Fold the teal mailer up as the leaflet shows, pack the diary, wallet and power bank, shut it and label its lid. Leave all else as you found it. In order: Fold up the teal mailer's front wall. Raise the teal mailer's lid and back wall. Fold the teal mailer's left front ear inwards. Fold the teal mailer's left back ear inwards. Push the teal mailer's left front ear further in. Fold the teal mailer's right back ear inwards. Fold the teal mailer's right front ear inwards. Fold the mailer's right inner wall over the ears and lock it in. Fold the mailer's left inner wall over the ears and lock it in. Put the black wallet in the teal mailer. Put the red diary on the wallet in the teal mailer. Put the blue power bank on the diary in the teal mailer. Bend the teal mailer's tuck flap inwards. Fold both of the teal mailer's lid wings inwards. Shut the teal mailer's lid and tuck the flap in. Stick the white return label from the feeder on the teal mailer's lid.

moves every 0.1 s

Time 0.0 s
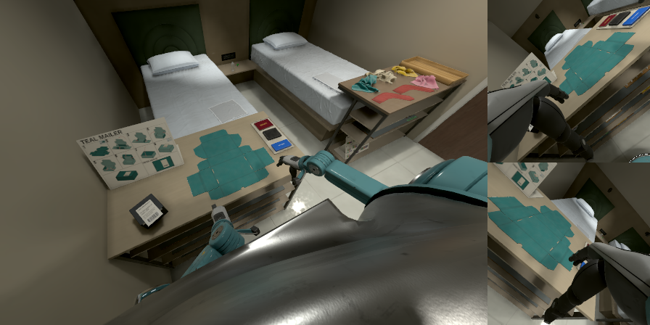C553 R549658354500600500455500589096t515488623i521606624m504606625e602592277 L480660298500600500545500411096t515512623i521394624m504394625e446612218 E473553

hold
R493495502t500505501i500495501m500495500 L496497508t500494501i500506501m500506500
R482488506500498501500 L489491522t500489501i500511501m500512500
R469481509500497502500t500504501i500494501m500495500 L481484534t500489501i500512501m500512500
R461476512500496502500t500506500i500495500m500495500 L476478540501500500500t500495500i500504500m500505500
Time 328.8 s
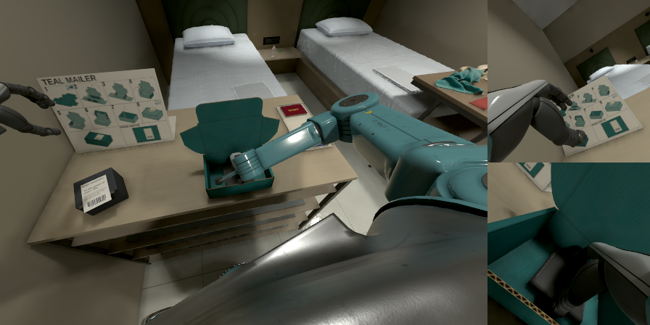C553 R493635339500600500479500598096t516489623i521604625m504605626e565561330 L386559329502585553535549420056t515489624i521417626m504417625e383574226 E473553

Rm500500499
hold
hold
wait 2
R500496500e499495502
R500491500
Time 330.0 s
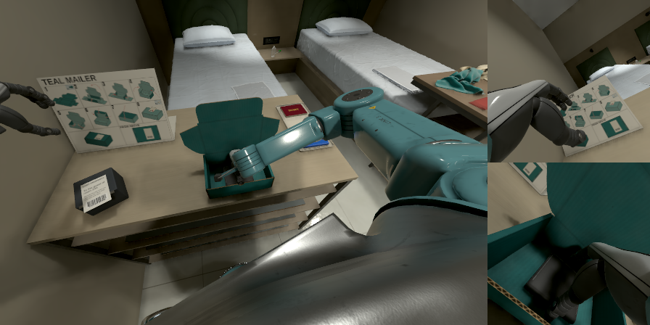C553 R493631339500600500479500598096t515489623i521604625m504605625e566558331 L386559329502585553535549420056t515489624i521417626m504417625e383574226 E473553

hold
R501484498
R501467496
R501454495e504478504
R501449494e503473505
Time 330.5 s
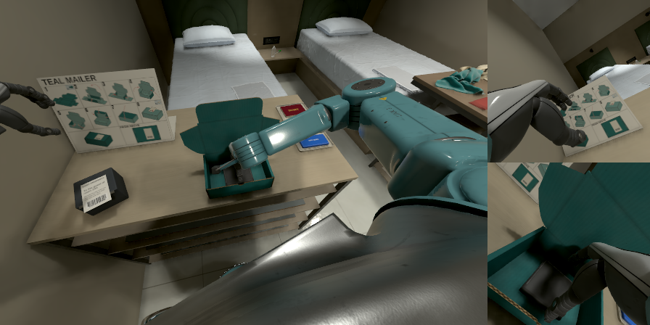C553 R493617337500600500479500598096t515489623i521604625m504605625e568553332 L386559329502585553535549420056t515489624i521417626m504417625e383574226 E473553

R501446495e503471504
R501446497e503472503
R501445498e502471502
R500445499e500471501
R500445500e500471500
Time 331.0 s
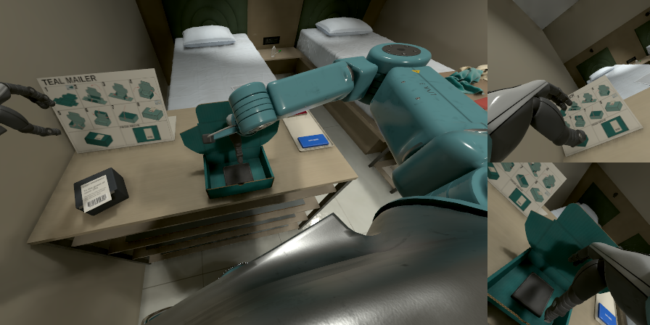C553 R494588336500600500479500598096t515489623i521604625m504605625e569538334 L386560329502585553535549420056t515489624i521417626m504417625e383574226 E473553

R500445500e499472499
R500445500e498472498
R499445501e498470497
R500445500e498470496
R501445502e500464492
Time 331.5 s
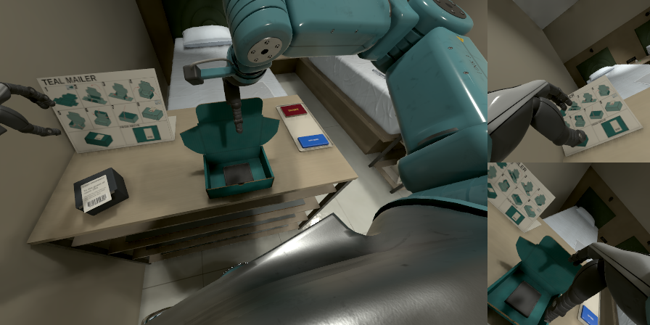C553 R494559336500600500479500598096t515489623i521604625m504605625e569523332 L386560329502585553535549420056t515489624i521417626m504417625e383574226 E473553

R503447508e504467491
R507451516
R513464529
R519479541
R522491548
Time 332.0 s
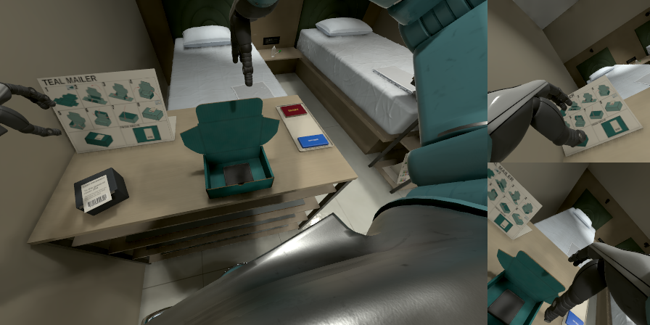C553 R499540347500600499479501598096t515489623i521604625m504605625e574514329 L386560329502585553535549420056t515489624i521417626m504417625e383574226 E473553

R524498550
R523501551
R523501551
R523500550501499500500
R523500550
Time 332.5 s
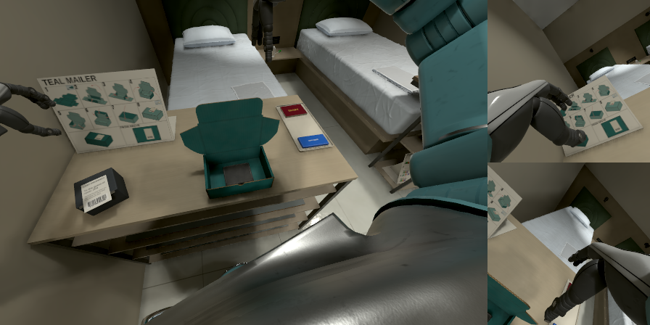C553 R512539377500600499478501598096t515489623i521604625m504605625e581519328 L386560329502585553535549420056t515489624i521417626m504417625e383574226 E473553

R523500550
R523501550
R522506549
R520514546
R516528536
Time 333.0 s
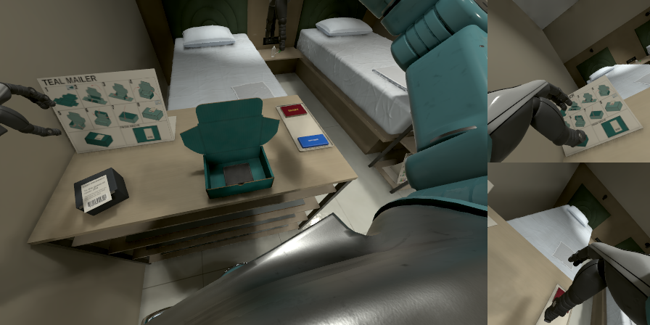C553 R524544402500600499478501598096t515489623i521604625m504605625e578522330 L386560329502585553535549420056t515489624i521417626m504417625e383574226 E473553

R510542524
R505552511e510521500
R501555503e512520498
R500555500e511521498
R499554499e508520498
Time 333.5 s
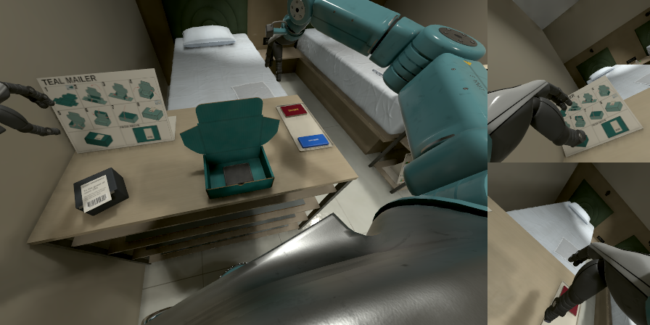C553 R526570406500600500478500598096t515489623i521604625m504605625e581531330 L386559329502585553535549420056t515489624i521417626m504417625e383573226 E473553

R500557499
R499555500
R500555500
R500552500
R500544500
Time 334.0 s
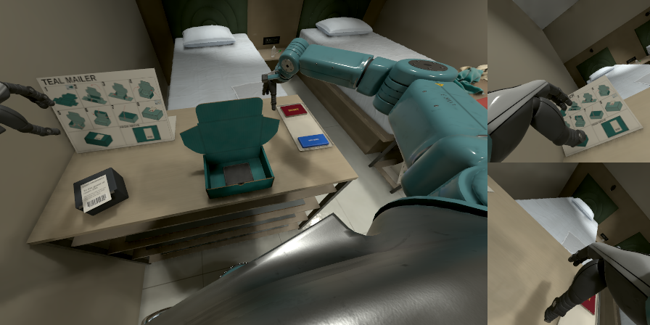C553 R526599406500600500478500598096t515489623i521604625m504605625e582543329 L386559329502585553535549420056t515489624i521417626m504417625e383574226 E473553

R500533500
R500518500
hold
hold
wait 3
B502493500
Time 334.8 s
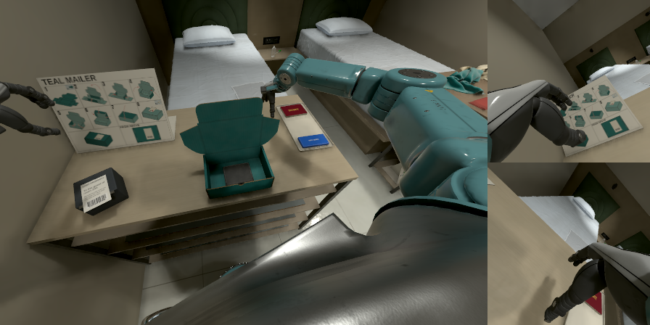C553 R526605406500600500478500598096t515489623i521604625m504605625e581547329 L386559329502585553535549420056t515489624i521417626m504417625e383574226 E473553

B505482500
B508469501
B512458501
B514449501
B515444501
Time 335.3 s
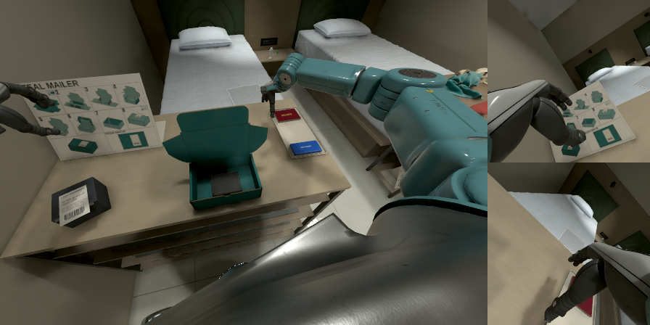C553 R526605406500600500478500598096t515489623i521604625m504605625e584547332 L386559329502585553535549420056t515489624i521417626m504417625e386574228 E473553

B516442501
B516442501
B515445501
B514452501
B511461501
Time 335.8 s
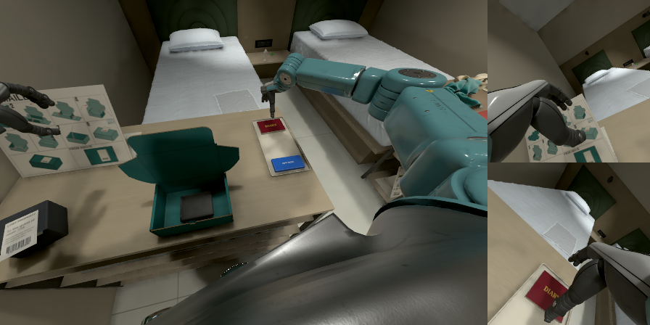C553 R526605406500600500478500598096t515489623i521604625m504605625e581547329 L386559329502585553535549420056t515489624i521417626m504417625e383574226 E473553

B508472501
B505484501
hold
hold
hold
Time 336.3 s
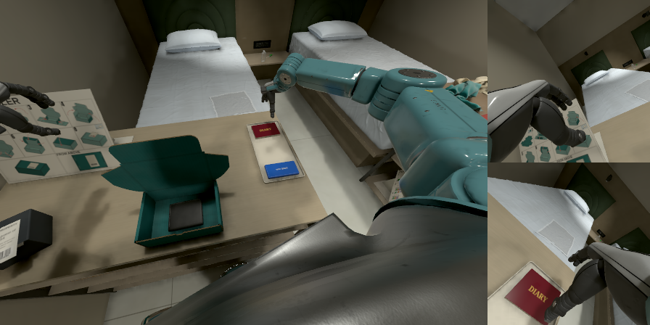C553 R526605406500600500478500598096t515489623i521604625m504605625e581547329 L386559329502585553535549420056t515489624i521417626m504417625e383574226 E473553

hold
hold
hold
hold
R487493495502498502500
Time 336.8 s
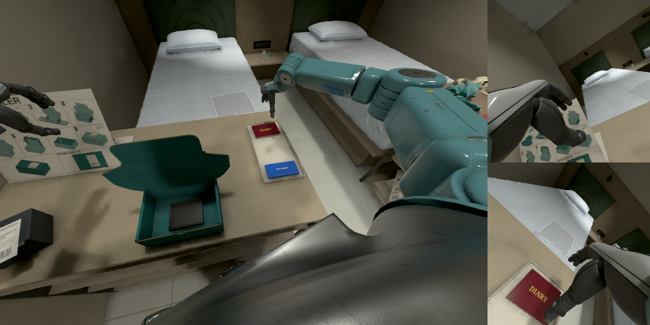C553 R526605406500600500478500598096t515489623i521604625m504605625e581547329 L386559329502585553535549420056t515489624i521417626m504417625e383574226 E473553

R473487491504496504500
R461481487506495506500
R455478485507494507500
R453476484507493508500
R453476484507493508500e490497504
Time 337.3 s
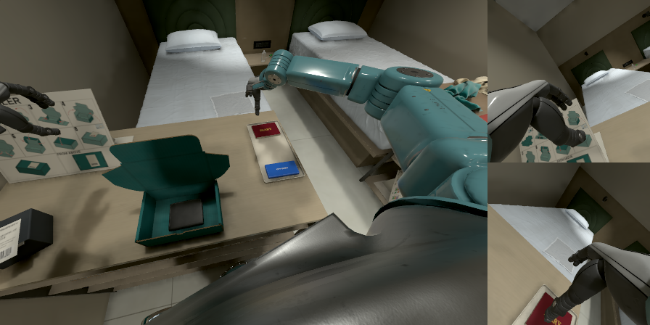C553 R506595400489599510469487594096t515489623i521604625m504605625e579546330 L386559329502585553535549420056t515489624i521417626m504417625e383574226 E473553

R453477484507493508500e487497505
R452477484508493508500e485499505
R452477484508493508500e483501505
R453477484507494508500e481501505
R453477484507494508500e479502505
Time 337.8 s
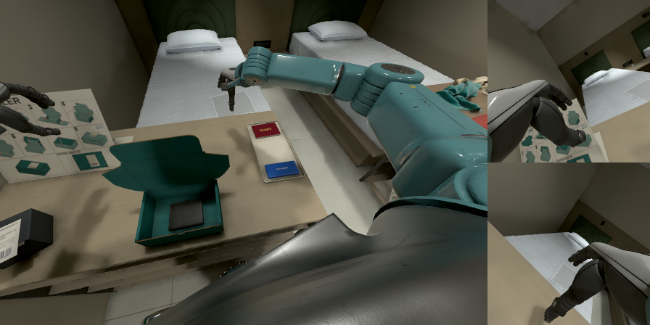C553 R480583392473594521461470587096t515489623i521604625m504605625e571546333 L386559329502585553535549420056t515489624i521417626m504417625e383574226 E473553

R454477484507493508500e478502504
R456479485507493507500e478502503
R465482488506495506500e480500503
R497497499501500501500
R530511510496504496500
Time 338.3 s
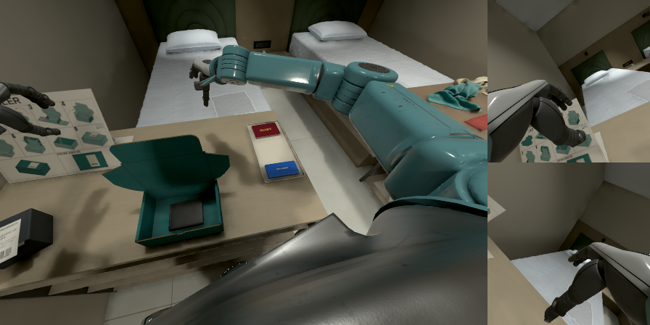C553 R463574386463589527458458580096t515489623i521604625m504605625e563546334 L386559329502585553535549420056t515489624i521417626m504417625e383574226 E473553

R548519516493506493500
R550520516492507492500
R549521517492507492500
R549521517492507492500e520495495
R549521516492507492500e518495495
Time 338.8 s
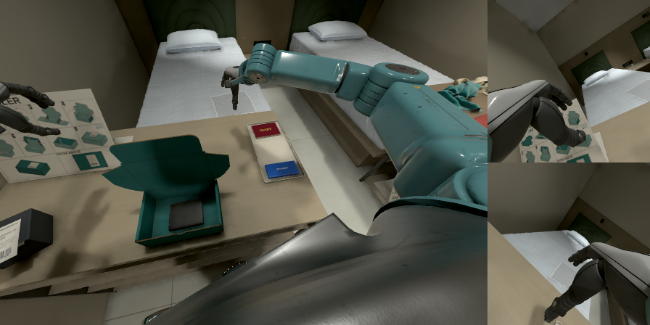C553 R486584393476595519463473589096t515489623i521604625m504605625e575545332 L386559329502585553535549420056t515489624i521417626m504417625e383574226 E473553

R549520516492507492500e516496495
R548520516492507492500
R548520517493507492500
R548521516493507492500
R547523516493506492500
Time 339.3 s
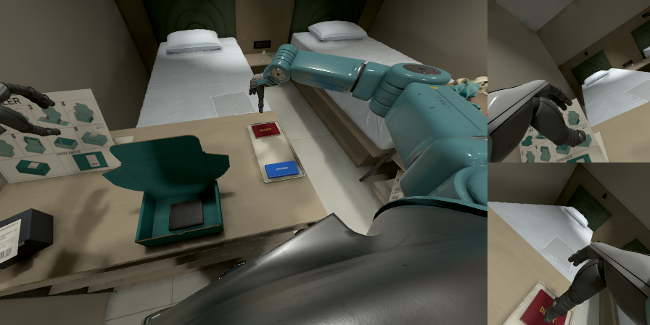C553 R512595401492599507472491596096t515489623i521604625m504605625e582545329 L386560329502585553535549420056t515489624i521417626m504417625e383574226 E473553

R537532513494505494500
R525541509496504496500
R512540504e495510501
R504533501500500499500e495509501
R501518500
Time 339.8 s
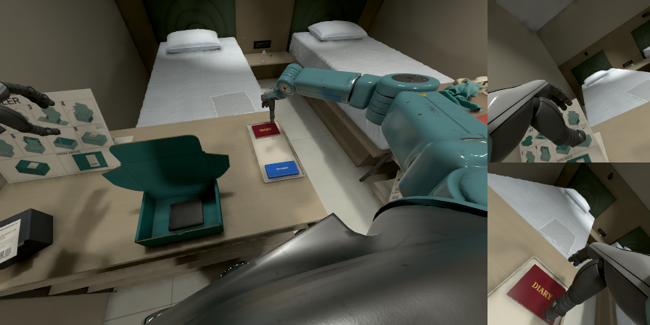C553 R527614406500600500478500598096t515489623i521604625m504605625e580549329 L386559329502585553535549420056t515489624i521417626m504417625e383574226 E473553

R500507500
hold
hold
R499511498t500502501i500498501m500497501
R499522496t500506502m500498501
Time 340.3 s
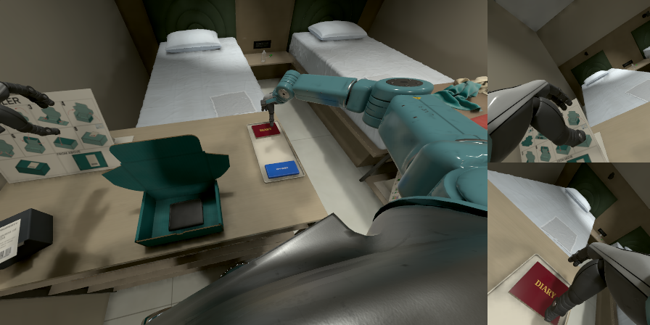C553 R527619405500600500478500597096t515491624i521603625m504603625e580551329 L386559329502585553535549420056t515489624i521417626m504417625e383574226 E473553

R499528495t500502500m500498500
R499526496
R500522497t500499500
R500516499
R500513499
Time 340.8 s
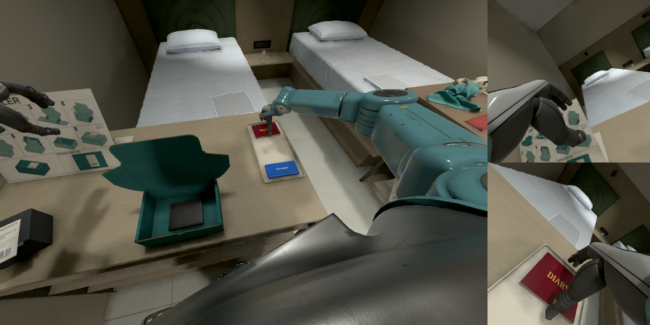C553 R527630404500600500478500597095t515492624i521602626m504602625e578557328 L386559329502585553535549420056t515489624i521417626m504417625e383574226 E473553

R500512500
R500512500
R500511500
R500507500
hold
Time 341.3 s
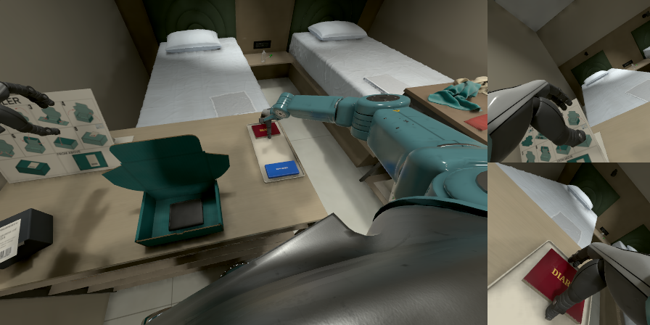C553 R527634404500600501478499597095t515492624i521602625m504602625e576559328 L386559329502585553535549420056t515489624i521417626m504417625e383574226 E473553

hold
Rm501501500
hold
R500496500
R500484500i499500500
R500472500
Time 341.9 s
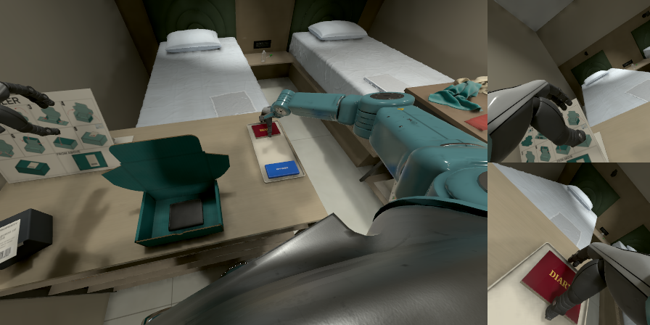C553 R527630404500600500478499597095t515492624i521602625m505602625e577558328 L386559329502585553535549420056t515489624i521417626m504417625e383574226 E473553

R500466500
R500467500e508482501
R500470500i501500500
R500478500
R500490499
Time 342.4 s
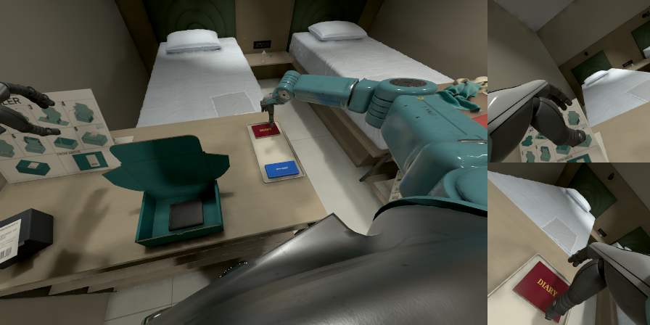C553 R527616404500600500478500597095t515492624i521602625m505602625e581551329 L386559329502585553535549420056t515489624i521417626m504417625e383574226 E473553

R500497500
hold
hold
R500511500
R500522500
R500528500
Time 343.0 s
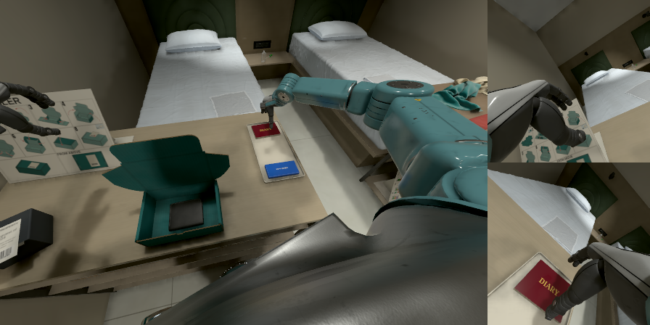C553 R527620404500600500478500597095t515492624i521602625m505602625e580552329 L386559329502585553535549420056t515489624i521417626m504417625e383574226 E473553

R499527501
R499523500
R500517500
R500513500
R500512500
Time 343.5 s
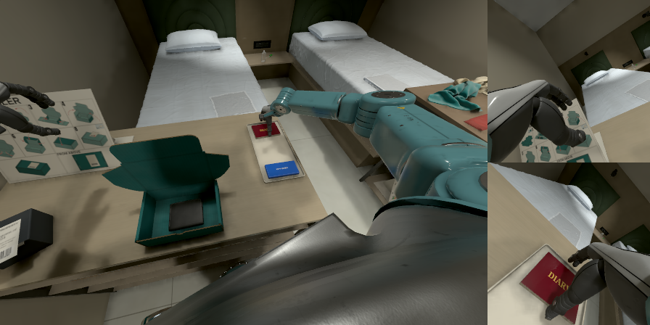C553 R526631404500600500478500597095t515492624i521602625m505602625e577558328 L386559329502585553535549420056t515489624i521417626m504417625e383574226 E473553

R500512500
R500511500
R500506500
hold
R500503500
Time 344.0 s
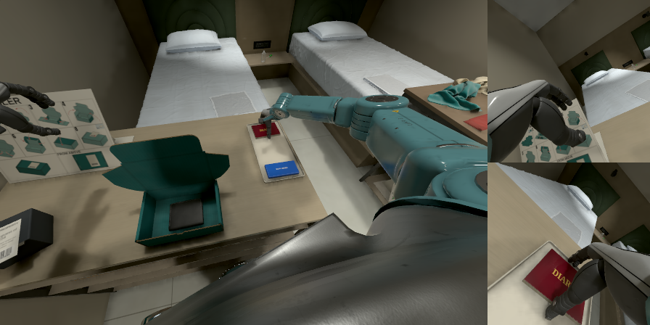C553 R526634404500600501478499597095t515492624i521602625m504602625e576560328 L386559329502585553535549420056t515489624i521417626m504417625e383574226 E473553

Rm499500500
Rm499501500
R501496500
R501484500
R500472500e508484502
R499466499e509481502
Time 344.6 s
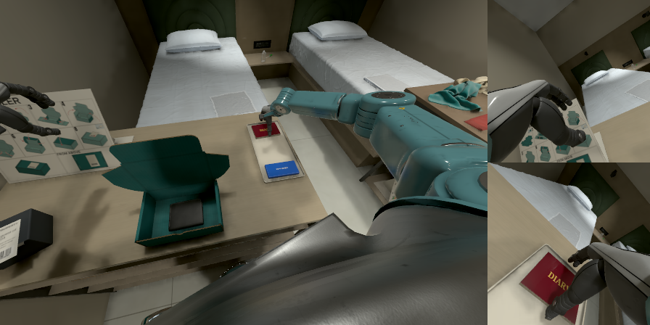C553 R526628404500600500478500597095t515492624i521602625m504602625e578556328 L386559329502585553535549420056t515489624i521417626m504417625e383574226 E473553

R500467500m501500500
R500471500
R500478500
R500489500
hold
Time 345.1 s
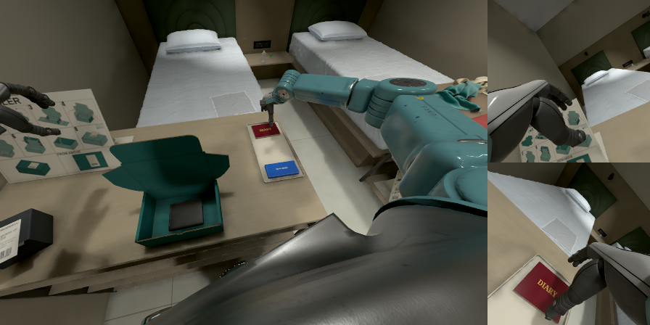C553 R526616404500600500478500597095t515492624i521602625m504602625e581551329 L386559329502585553535549420056t515489624i521417626m504417625e383574226 E473553

hold
hold
R500511500
R500522500
R500528500
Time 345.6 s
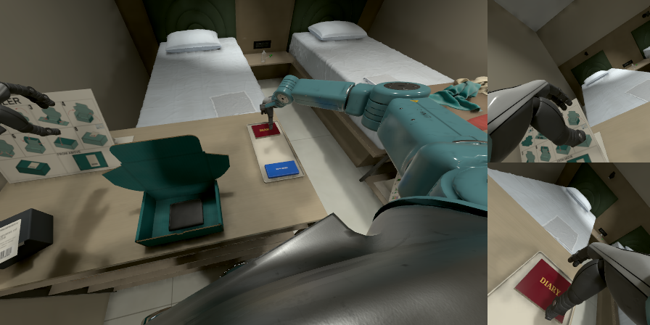C553 R526622404500600500478500597095t515492624i521602625m504602625e580553329 L386559329502585553535549420056t515489624i521417626m504417625e383574226 E473553

R499527500
R499522500
R500517500
R500513500
R500512500
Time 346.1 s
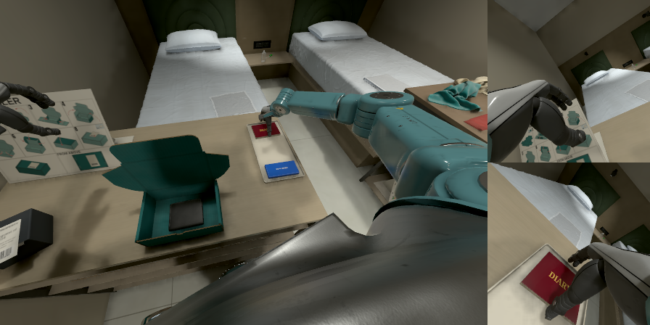C553 R526631404500600500478500597095t515492624i521602625m504602625e577558328 L386559329502585553535549420056t515489624i521417626m504417625e383574226 E473553

R500512500
R500511500
R500507500
hold
hold
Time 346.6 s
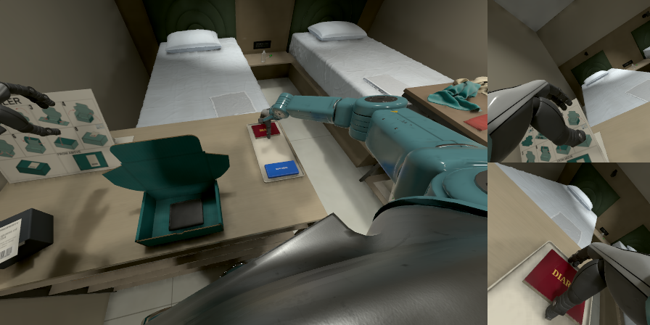C553 R526634405500600501478499597095t515492624i521602625m504601625e575560329 L386559329502585553535549420056t515489624i521417626m504417625e383574226 E473553

Rm499501500
hold
R501496500
R501484500e505488502
R500472500
R499466499
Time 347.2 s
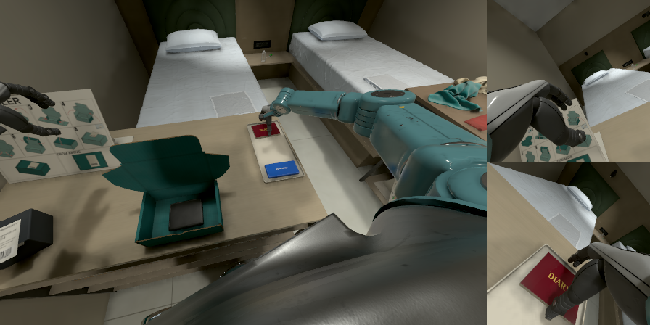C553 R526629404500600500478499597095t515492624i521602625m504602625e577556329 L386559329502585553535549420056t515489624i521417626m504417625e383574226 E473553

R500467500m501500500
R500470500
R500478500
hold
hold
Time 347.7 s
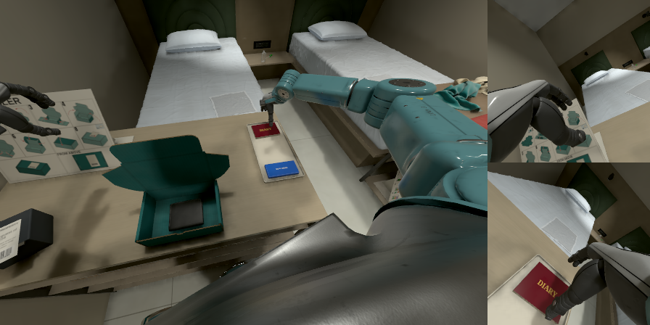C553 R526616404500600500478500597095t515492624i521602625m504602625e581551329 L386559329502585553535549420056t515489624i521417626m504417625e383574226 E473553

hold
R501511500t500497499i500502499m500503500
R502521499i500503499
R502527498
R501526499
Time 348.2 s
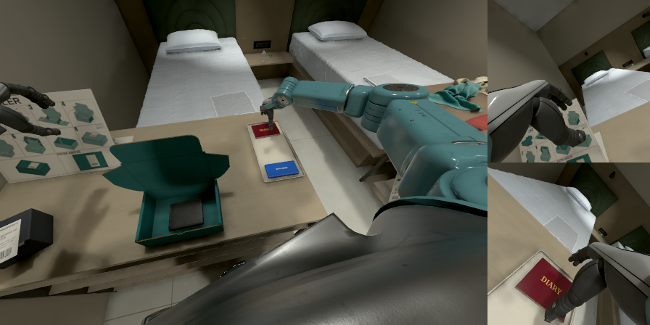C553 R527623404500600500478500597096t515489623i521605624m504605625e580554328 L386559329502585553535549420056t515489624i521417626m504417625e383574226 E473553

R501522499
R501516499
R500511500
R500510500
R500510500
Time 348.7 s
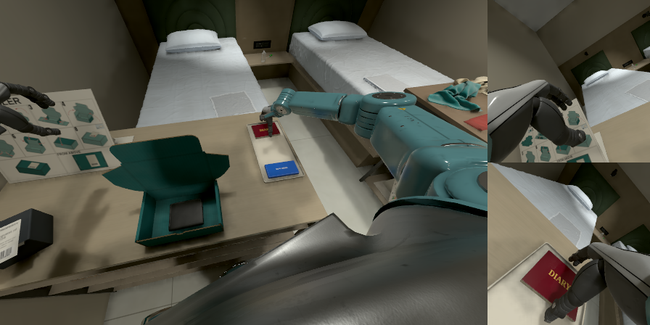C553 R527631404500600500478500597096t515489623i521605624m504605625e578558328 L386559329502585553535549420056t515489624i521417626m504417625e383574226 E473553

R500509499
R501505497e500499501
R501502495
R502500494
R502500493
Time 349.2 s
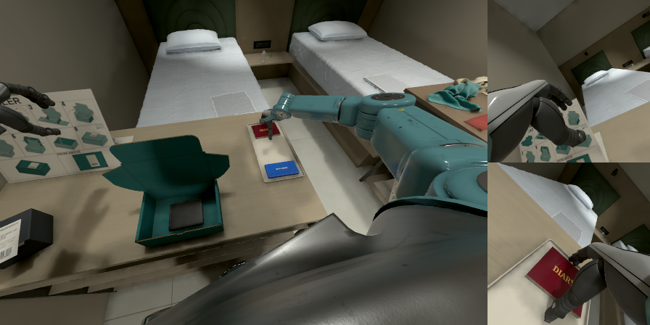C553 R527634402500600500478500597096t515489623i521605624m504605625e578558328 L386559329502585553535549420056t515489624i521417626m504417625e383574226 E473553

R501502496
R500505498
hold
R500502500
hold
hold
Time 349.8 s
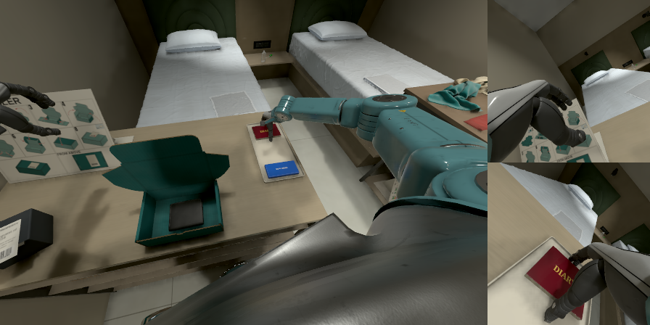C553 R528635401500600500478500597096t515489623i521605624m504605625e579559327 L386559329502585553535549420056t515489624i521417626m504417625e383574226 E473553

R499500501t500509501i500491501m500494500
R499500502t500515501i500486501m500488500
R499500503i500495501m500488500
R499500503t500501500m499500500
R500500503t500507501i499495501m500501500
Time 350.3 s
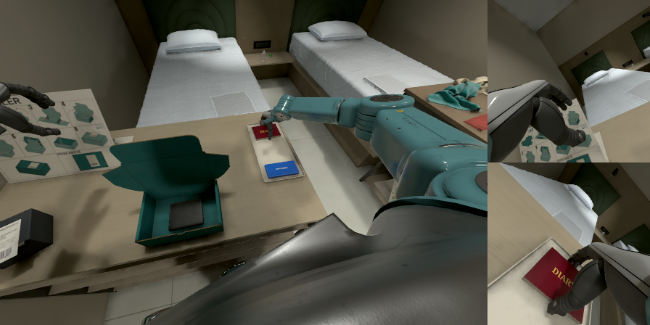C553 R527635402500600500478500597086t515497624i521598626m504598625e578559328 L386559329502585553535549420056t515489624i521417626m504417625e383574226 E473553

R500500502t500515502i499488501m500497500
Rt501521501i499485501m500494500
R500500501t501520501
Rt501521500i500485501m500493500
hold
hold
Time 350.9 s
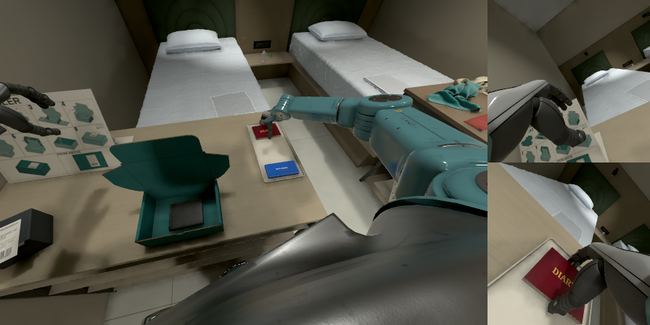C553 R527635402500600500478500597083t515499624i521596626m504597625e577559328 L386559329502585553535549420056t515489624i521417626m504417625e383574226 E473553

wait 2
R500493500
R500487500
R500482500
R500479500
R499473500
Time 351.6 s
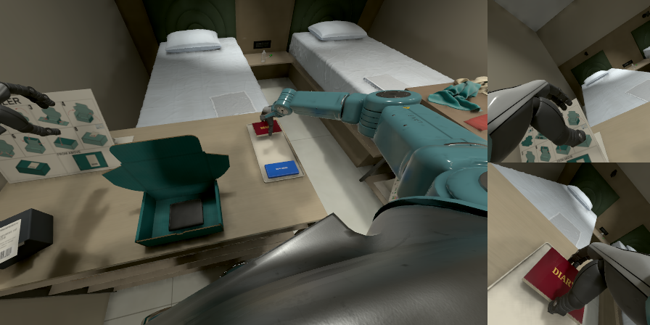C553 R527629402500600500478500597083t515499624i521596626m504597625e580556328 L386559329502585553535549420056t515489624i521417626m504417625e383574226 E473553

R500469500
R500470500
R500476500
R500487500
R500495500
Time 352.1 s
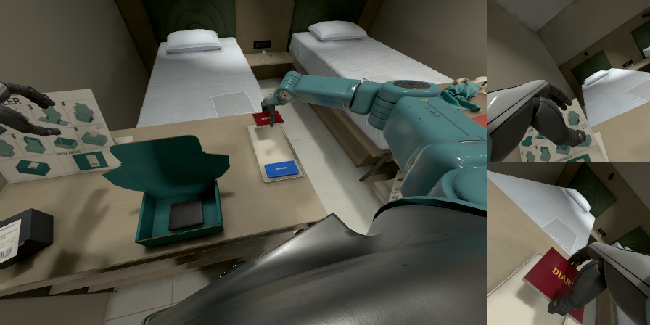C553 R527616403500600500478500597083t515499624i521596626m504597625e583551328 L386559329502585553535549420056t515489624i521417626m504417625e383574226 E473553

hold
hold
hold
B496500500
B484499500
B468497499
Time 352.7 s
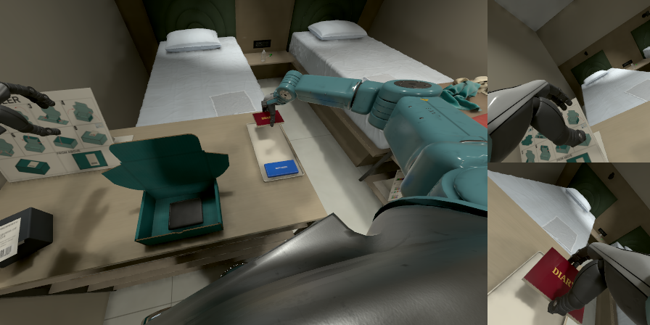C553 R527616402500600500478500597083t515499624i521596626m504597625e584551327 L386560329502585553536549420056t515489624i521417626m504417625e384574225 E473553

B456495499
B449494499
B450494499
B457495499
B470497500
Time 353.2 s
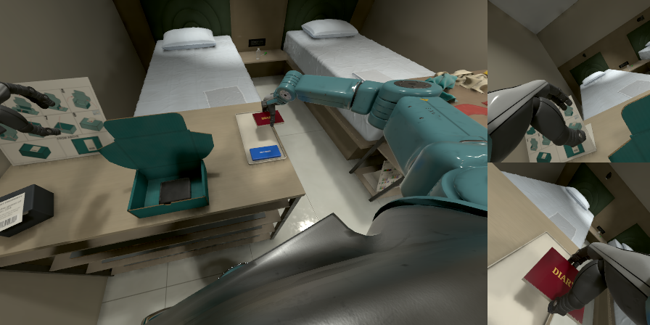C553 R527616403500600500478500597083t515499624i521596626m504597625e583551328 L386559329502585553535549420056t515489624i521417626m504417625e383574227 E473553

B486498500
hold
hold
hold
hold
